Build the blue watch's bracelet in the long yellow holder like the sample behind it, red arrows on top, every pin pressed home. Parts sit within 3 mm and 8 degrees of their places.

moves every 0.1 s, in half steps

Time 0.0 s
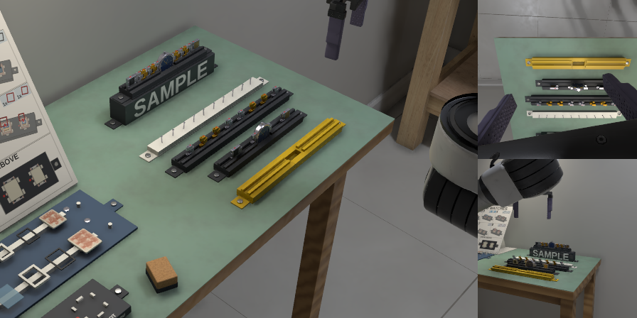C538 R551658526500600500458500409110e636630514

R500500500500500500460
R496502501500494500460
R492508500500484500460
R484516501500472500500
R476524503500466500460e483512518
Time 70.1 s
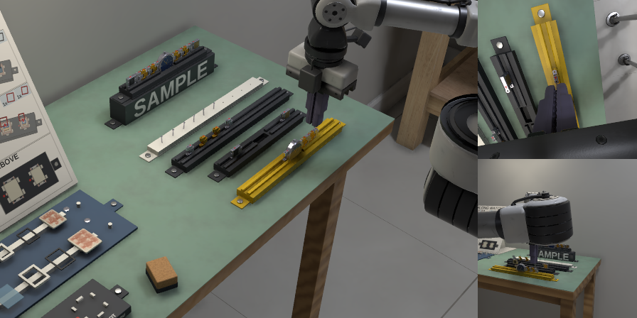C538 R545701530501600501579500438002e635654522

hold
hold
R500504500
R500508500
R500510500
R500508500
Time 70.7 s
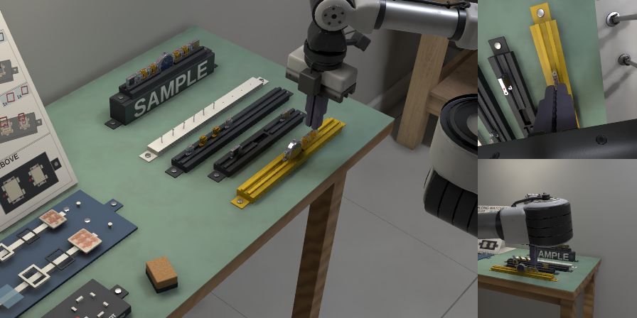C538 R545703530501600501579500438002e635655523

hold
hold
hold
R500506500
R500510500
R500512500
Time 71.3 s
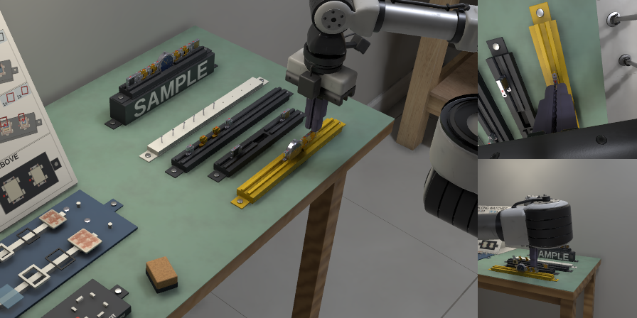C538 R545704530501600501579500438002e635656523

R500512500
hold
R500506500
hold
hold
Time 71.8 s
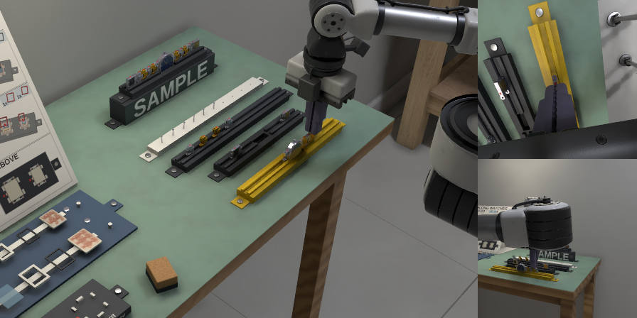C538 R545705530500600501579500438002e635657523

R500502500500500500510
hold
hold
hold
R498494500
R496482503
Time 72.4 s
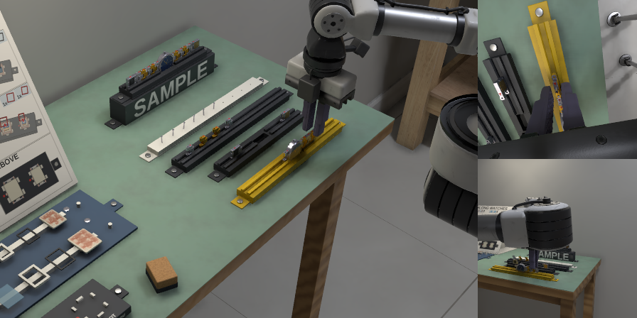C538 R545706530500600501579500438012e635657523

R493478505
R489486508
R489500508
R495508505
R498514502e500498500
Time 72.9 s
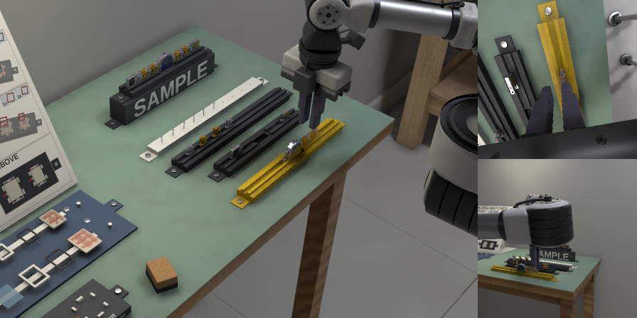C538 R543703531501600501579500438012e633656524

R500516500
R500520500
R500524500
R500522500
hold
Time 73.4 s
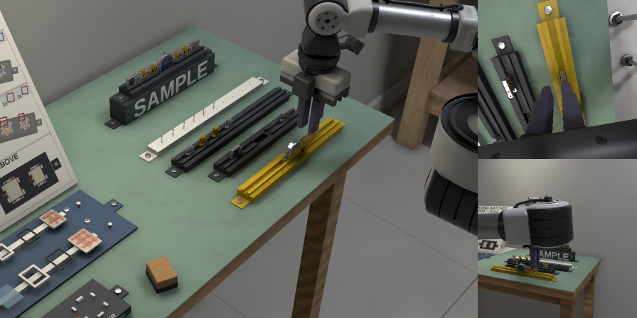C538 R543706531500600501579500438012e633656524

hold
R500498500
R498480502500500500506
R491474514
R481478528
